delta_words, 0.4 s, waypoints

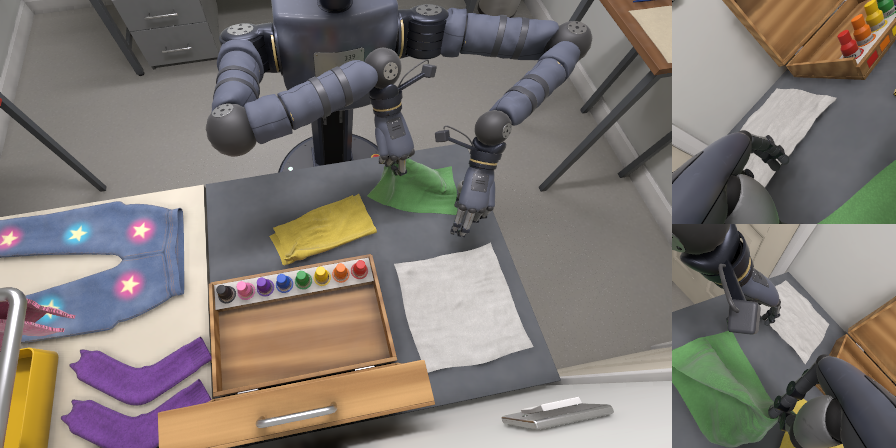R 130 731 499, -4 100 9, 38 10 -92, 0, tips 10 48 121, 23 47 125, 6 64 123, -10 43 56, -22 42 51. L 288 816 391, -3 99 -14, 20 15 97, 67, tips 15 -6 124, 23 -88 125, 7 -88 125, -9 -40 66, -22 -39 59. Base. Camera 863, -1 91 42, 100 1 0

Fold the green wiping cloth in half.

R right 0t507510496i498490495m500498499r500500500l501499501 L down 22 near 1 tipnear 1t500500500r500500500l500500500 B500500500
